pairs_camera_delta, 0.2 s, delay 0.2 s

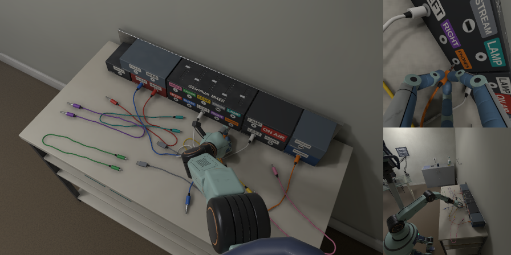R 115 28 1166, 40 -29 87, 90 -5 -44, 10, tips 0 -14 146, 8 5 144, -14 8 147. Base. Camera 1046, 2 -52 -86

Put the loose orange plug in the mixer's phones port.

position x=+4 y=-10 z=+6 rotation rx=+0.6 ry=+0.0 rz=+0.1 grip=-10 thumb thumb_x=+0 thumb_y=+3 thumb_z=-1 index index_x=+0 index_y=+0 index_z=+0 middle middle_x=+3 middle_y=-4 middle_z=-2 | base forward=+0 left=+0 turn_left=+0.0
